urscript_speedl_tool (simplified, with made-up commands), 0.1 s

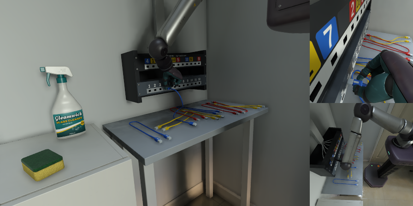R 61 92 822, -24 85 46, 88 -1 48, 1, tips 16 35 125, 16 59 126, 7 45 62, -10 43 56, -22 41 50. Base. Camera 1031, -2 20 98, 100 8 0

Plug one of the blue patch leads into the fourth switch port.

speedl(in_tool([0.000, 0.000, 0.000, 0.00, 0.00, 0.00]), a=5)
rq_move(254)
set_thumb([0.000, 0.000, 0.000])
set_index([0.000, 0.000, 0.000])
set_middle([0.000, 0.000, 0.000])
set_ring([0.000, 0.000, 0.000])
set_little([0.000, 0.000, 0.000])
set_base([0.000, 0.000, 0.00])
